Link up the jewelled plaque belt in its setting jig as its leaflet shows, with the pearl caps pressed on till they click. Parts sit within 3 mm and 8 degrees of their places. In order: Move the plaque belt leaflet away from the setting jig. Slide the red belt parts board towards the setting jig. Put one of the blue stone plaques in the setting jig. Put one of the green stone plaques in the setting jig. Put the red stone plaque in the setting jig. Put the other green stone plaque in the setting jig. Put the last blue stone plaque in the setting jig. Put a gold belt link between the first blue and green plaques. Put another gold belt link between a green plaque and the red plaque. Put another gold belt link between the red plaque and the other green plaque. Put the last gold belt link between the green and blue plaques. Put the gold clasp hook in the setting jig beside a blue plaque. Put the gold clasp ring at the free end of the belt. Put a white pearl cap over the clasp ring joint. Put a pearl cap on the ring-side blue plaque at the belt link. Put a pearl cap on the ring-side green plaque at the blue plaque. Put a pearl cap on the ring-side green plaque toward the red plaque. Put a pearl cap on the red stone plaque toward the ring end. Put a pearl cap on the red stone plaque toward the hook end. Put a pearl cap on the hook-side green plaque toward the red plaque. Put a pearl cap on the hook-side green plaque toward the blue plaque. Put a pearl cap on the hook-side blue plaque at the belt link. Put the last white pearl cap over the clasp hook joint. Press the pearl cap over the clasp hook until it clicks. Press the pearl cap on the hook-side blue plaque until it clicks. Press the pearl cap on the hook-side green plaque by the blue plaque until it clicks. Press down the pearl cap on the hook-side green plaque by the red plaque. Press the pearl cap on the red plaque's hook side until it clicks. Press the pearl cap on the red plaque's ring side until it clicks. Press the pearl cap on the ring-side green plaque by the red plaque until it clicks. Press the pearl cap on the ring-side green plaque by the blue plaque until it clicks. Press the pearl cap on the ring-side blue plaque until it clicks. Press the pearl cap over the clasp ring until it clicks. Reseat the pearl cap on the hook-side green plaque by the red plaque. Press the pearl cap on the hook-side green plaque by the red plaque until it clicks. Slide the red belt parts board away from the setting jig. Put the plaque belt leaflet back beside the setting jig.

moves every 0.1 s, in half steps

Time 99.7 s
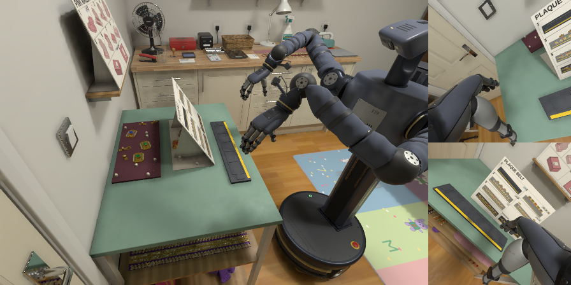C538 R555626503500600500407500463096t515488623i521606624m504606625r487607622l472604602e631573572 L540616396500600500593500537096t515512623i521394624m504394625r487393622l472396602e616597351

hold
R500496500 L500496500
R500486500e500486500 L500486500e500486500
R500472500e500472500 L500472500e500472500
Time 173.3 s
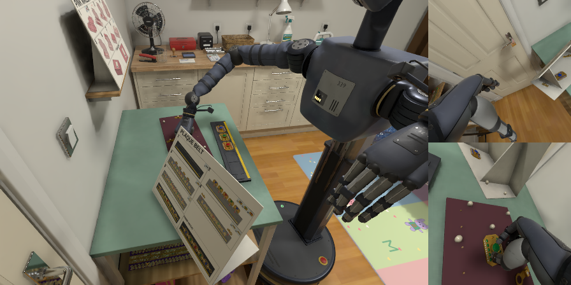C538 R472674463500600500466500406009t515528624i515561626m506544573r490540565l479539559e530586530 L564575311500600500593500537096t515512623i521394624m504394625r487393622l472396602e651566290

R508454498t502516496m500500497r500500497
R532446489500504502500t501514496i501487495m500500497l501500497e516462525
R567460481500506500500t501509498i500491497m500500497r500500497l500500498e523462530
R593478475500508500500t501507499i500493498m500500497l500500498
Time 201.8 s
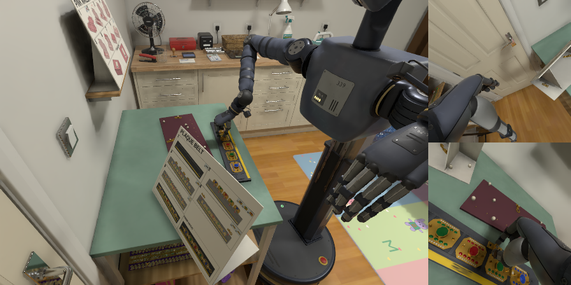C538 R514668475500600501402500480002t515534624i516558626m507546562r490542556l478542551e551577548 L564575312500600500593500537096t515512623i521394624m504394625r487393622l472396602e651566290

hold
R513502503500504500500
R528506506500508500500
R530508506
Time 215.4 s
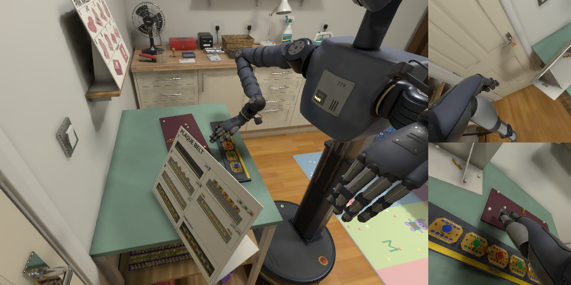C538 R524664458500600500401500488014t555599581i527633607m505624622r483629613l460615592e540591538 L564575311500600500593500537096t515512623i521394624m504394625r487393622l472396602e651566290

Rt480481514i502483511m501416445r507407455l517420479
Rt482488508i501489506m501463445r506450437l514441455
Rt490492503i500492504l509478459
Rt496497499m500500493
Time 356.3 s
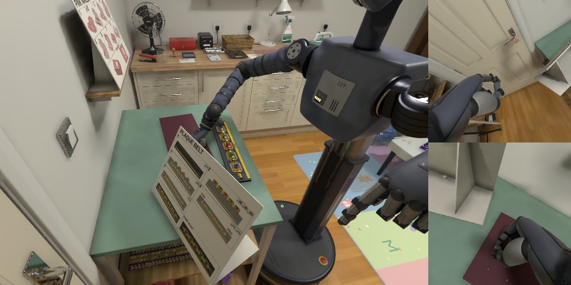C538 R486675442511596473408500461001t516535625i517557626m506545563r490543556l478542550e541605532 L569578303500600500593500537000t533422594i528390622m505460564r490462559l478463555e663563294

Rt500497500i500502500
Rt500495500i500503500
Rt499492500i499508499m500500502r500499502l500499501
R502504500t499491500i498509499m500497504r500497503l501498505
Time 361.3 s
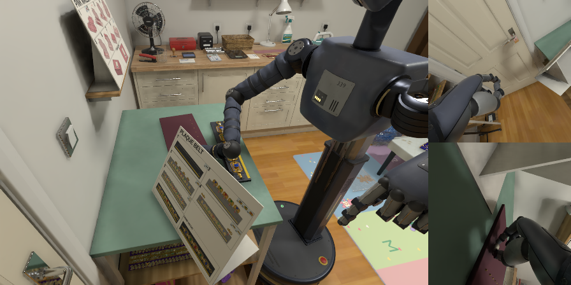C538 R486676441477566572404499471002t515536625i515561628m507543574r490540566l479539560e529623491 L568578303500600500593500537000t533422594i528390622m505460564r490462559l478463555e663563294

Rt501502499i502490497
Rt501506498i502487496m500500499r500500498l500500499
Rt501509496i502485495m500500497r500500497l501500497
hold
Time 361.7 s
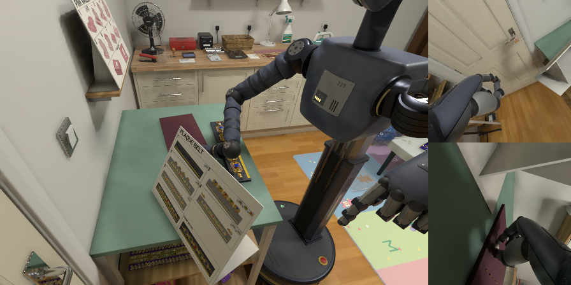C538 R486676441477566572404499471000t515536624i515559627m507543573r490540564l479539559e529623491 L568578303500600500593500537000t533422594i528390621m505460564r490462559l478463555e663563294

Rm500500497r500500497l501501497
R502502502t500508498m500500497r500500497l501500497
R502492502497500497500m500500497
R503480503495500495500m500500497r500500497l500500498e492486512
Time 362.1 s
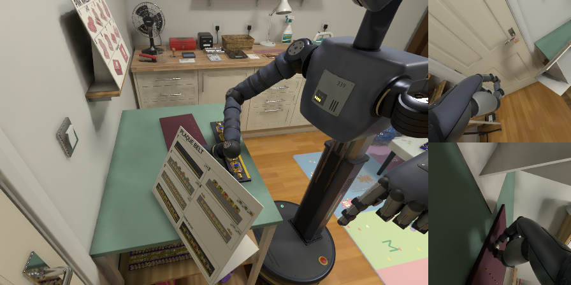C538 R486676441478567571404500470000t515536624i516558627m507543569r491540561l480539555e529623492 L568578303500600500593500537000t533422594i528390622m505460564r490462559l478463555e663563294

R499478504485500495500t501508498i502489497m500500497l500500498
R497484505474500494500t501506499i501492498m500500497r499501498l500501498
R499488506469500489500i501493498m500501499l500501499
R499488506467500489500t501507498m500501501r499502500l500501501
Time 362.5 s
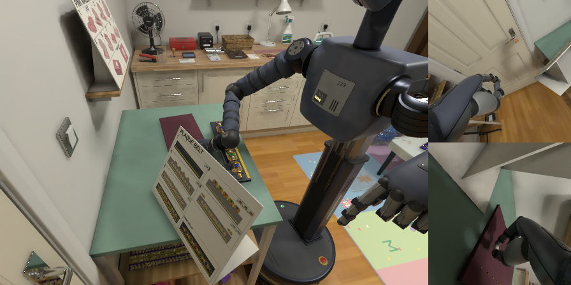C538 R486672441482578560405500470001t515534625i516557627m507544566r490540558l479540553e529620499 L568578303500600500593500537000t533422594i528390621m505460564r490462559l478463555e663562294

R497488507465502489500r500501501
R497490507465500489500
R499490506465500489500
R499492506465500489500
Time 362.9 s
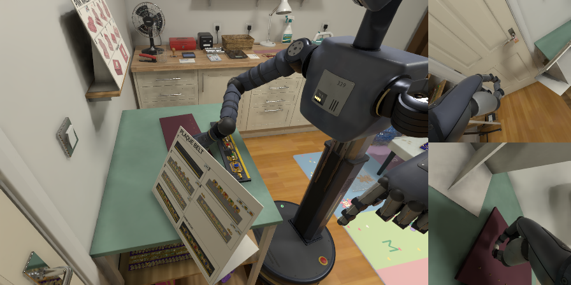C538 R486671442488592538404500471001t515535625i516558627m507544567r490541559l479541554e531616510 L568578303500600500593500537000t533422594i528390621m505460564r490462559l478463555e663562294

R497496507467500489500e513476548
R497498507467500489500
R497498507465500489500
R499500506465500489500
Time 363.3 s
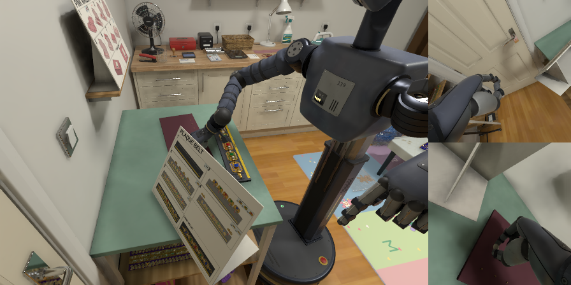C538 R486670442496599514404500470001t515535625i516558627m507544567r490541560l479541554e535612520 L568578303500600500593500537000t533422594i528390621m505460564r490462559l478463555e663563294

R497502507465500489500
R498506509465500489500
R498508509465500489500
R497508507467500489500
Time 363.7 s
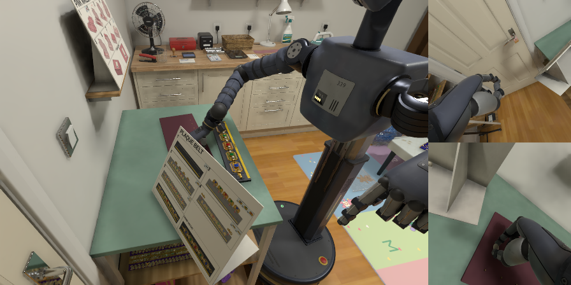C538 R486671443504599488405500470001t515535625i516558627m507544567r490541560l479541554e540607529 L568578303500600500593500537000t533422594i528390621m505460564r490462559l478463555e663563294

R497508507467500491500
R499510506467500491500
R499510506472502492500
R497510505478502495500
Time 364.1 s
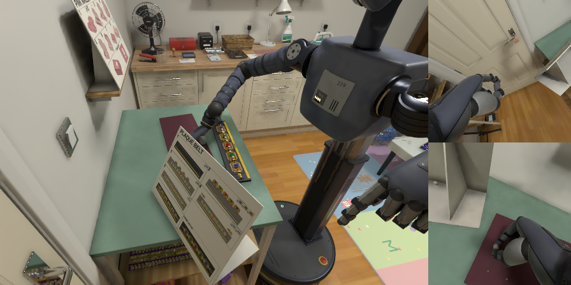C538 R486673443511593466404500471001t515535625i516558627m507544567r490541560l479541554e543605533 L568578303500600500593500537000t533422594i528390621m505460564r490462559l478463555e663563294

R498516502489500496500
R500520500
R502514500
R502506502500500500500
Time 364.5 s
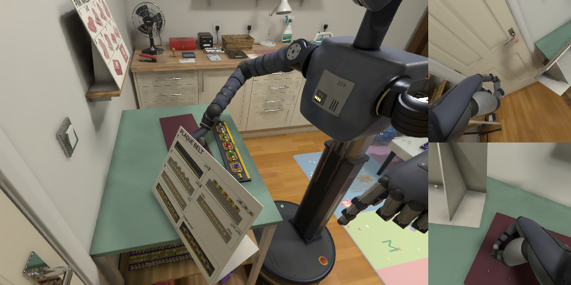C538 R485675443512591461404500471001t515535625i516557627m507544567r490541560l479541554e544605533 L569578303500600500593500537000t533422594i528390622m505460564r490462559l478463555e663563294

hold
Rt502508498i501492498
Rt502506498i501494498
Rt500502499i500498499
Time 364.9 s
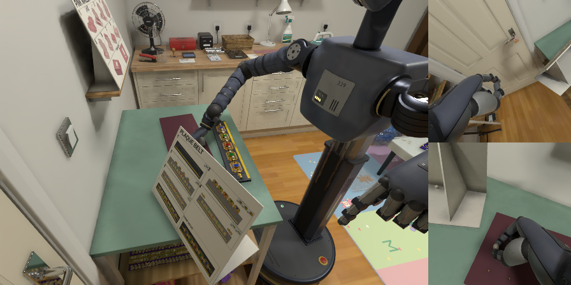C538 R485675443512591461404500471001t515535624i516558627m507544567r490541560l479541554e544605533 L569578303500600500593500537000t533422594i528390622m505460564r490462559l478463555e663563294

Rt500499500i500501500
Rt500498500i500502500
Rt499497500i499504500
Rt499495500i499505500
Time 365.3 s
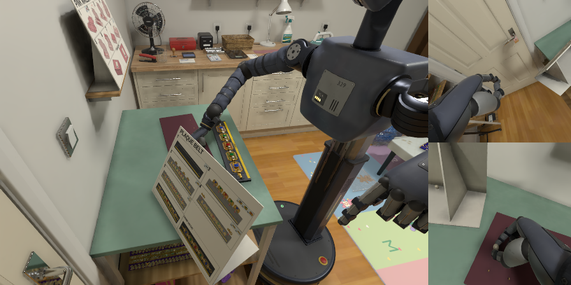C538 R485675443512591461404500471004t515533624i516559626m507544567r490541560l479541554e544605533 L569578303500600500593500537000t533422594i528390621m505460564r490462559l478463555e663563294

Rt500491500i499511499m500499503r500500502l500500502
Rt500490500i499511499m500499505r500500503l500500503
Rt499490500i499510499r500500504
Ri499506500m499499503
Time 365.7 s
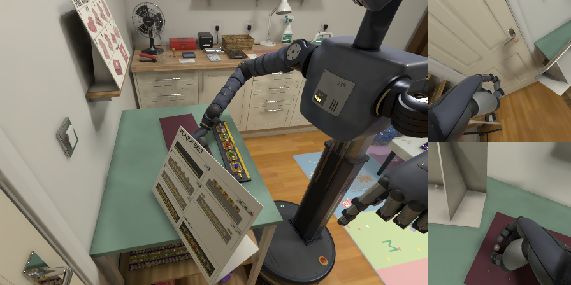C538 R485676443512591461404500471015t516526624i515568625m507543572r490541563l478541557e544605533 L568578303500600500593500537000t533422594i528390621m505460564r490462559l478463555e663563294

Rt499501500i500501500m499500503r500499504l500499503
Rt500507500i501494500m500500501r500499501l501499501
R500502502t500510499i501491499m500500497r500500497l500500498
R500484502r500500497l501500497
R498468502504502501500t500507499i501495499m500500497r500500497
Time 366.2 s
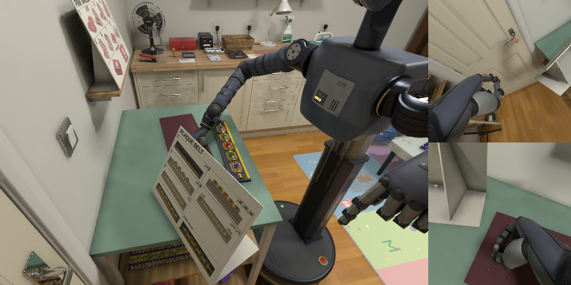C538 R486675443512591461404500471004t516533623i516562624m506543571r490541562l479540556e544604534 L569578303500600500593500537000t533422594i528390621m505460564r490462559l478463555e663563294

R498464502515504505500t500504499i500497499m500500497r500500497l501501498
R501472504526504506500t499494502i499505502m500500502r500501503l500500502e486494493
R501478504530506508500m500499503l500500502
R499480504532508507500
